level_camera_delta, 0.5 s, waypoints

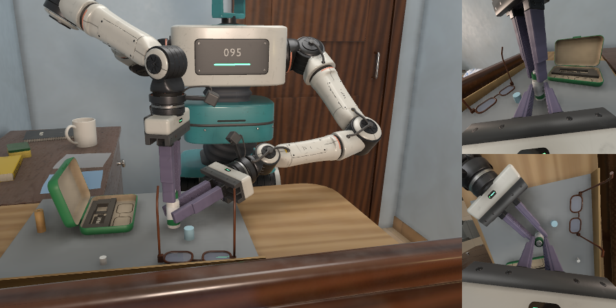R -119 314 746, 0 100 0, -19 0 -98, 22. L -117 357 746, -76 26 -59, -61 1 79, 26. Base. Camera 401, 0 29 96, 100 0 0

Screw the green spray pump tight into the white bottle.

R500500500500496500511 L500500500500500500496 B500500500
